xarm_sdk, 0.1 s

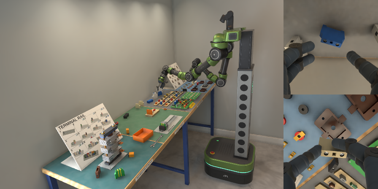R 459 -254 121, 0 0 -100, -76 65 0, 25, tips 0 -22 144, 12 10 142, -12 30 147. L 764 35 89, 31 -13 -94, 19 98 -7, 52, tips 0 35 145, 12 -34 146, -12 -34 146. Base. Camera -281 2102 779, 51 -81 -31, -86 -50 -10
right.set_servo_cartesian([458.6, -253.8, 120.5, 180.0, -0.1, -130.4])
right.set_gripper_position(167)
right.move_thumb(0.0, -21.7, 144.0)
right.move_index(11.5, 10.1, 142.2)
right.move_middle(-11.5, 30.3, 147.4)
left.set_servo_cartesian([764.2, 35.2, 88.6, -175.8, 19.3, 170.6])
left.set_gripper_position(351)
left.move_thumb(0.0, 35.1, 145.2)
left.move_index(11.5, -34.1, 146.4)
left.move_middle(-11.5, -34.1, 146.2)
base.move(0.0, 0.0, 0.0)

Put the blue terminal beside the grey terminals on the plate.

right.set_servo_cartesian([457.7, -253.9, 121.1, 179.9, -0.3, -130.3])
right.set_gripper_position(80)
right.move_thumb(0.0, -13.7, 143.0)
right.move_index(11.5, 14.1, 144.3)
right.move_middle(-11.5, 12.3, 143.4)
left.set_servo_cartesian([773.0, 31.9, 82.7, -175.8, 19.6, 170.6])
left.set_gripper_position(349)
left.move_thumb(0.0, 35.5, 145.2)
left.move_index(11.5, -33.8, 146.3)
left.move_middle(-11.5, -34.4, 146.2)
base.move(-0.1, 0.1, 0.0)
